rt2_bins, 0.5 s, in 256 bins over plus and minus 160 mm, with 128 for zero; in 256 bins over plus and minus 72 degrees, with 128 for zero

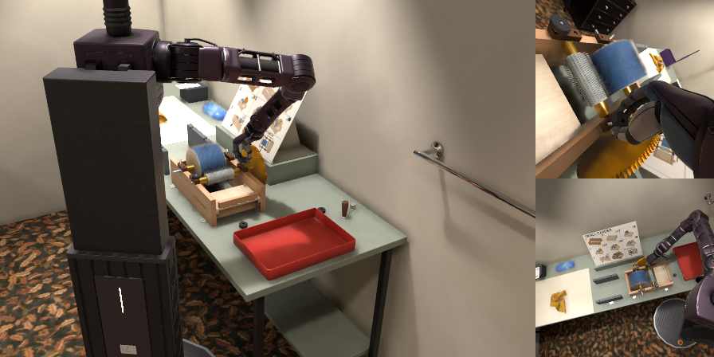R 400 -267 151, 14 -10 -99, 57 82 0, 21, tips 12 22 104, 20 55 105, 5 56 106, -9 36 47, -18 35 43. Base. Camera -1276 -477 963, 88 7 -47, 8 -100 1

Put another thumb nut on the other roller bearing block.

0 131 128 123 128 128 128 236 128 128 128 128 128 128 128 128 128 128 128 128 128 128 128 128 128 128
